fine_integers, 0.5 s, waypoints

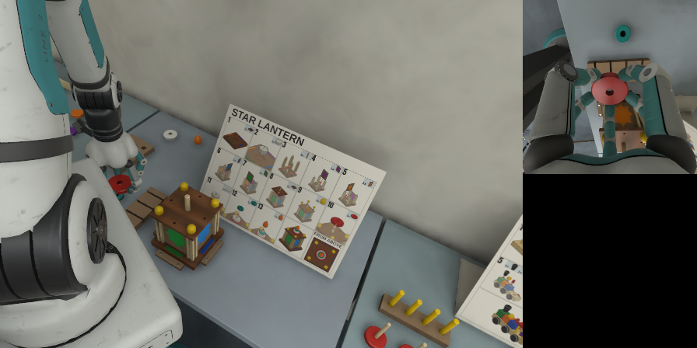R 219 337 134, 0 1 -100, 85 -53 -1, 52, tips 0 -35 146, 33 -11 146, 20 28 146, -19 27 146, -32 -10 146. Base. Camera 99 -263 755, 50 51 -70, 79 -59 13
21939,33716,13366,-27389,-15224,-41,5177,0,-3484,14590,3275,-1096,14604,1971,2760,14618,-1925,2667,14577,-3233,-1020,14589,0,0,0

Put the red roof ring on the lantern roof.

30441,20754,20682,-27464,-15277,-7,3705,0,-2886,14400,2326,-760,14268,1368,1894,14265,-1402,1901,14249,-2235,-719,14208,-5,3,-1
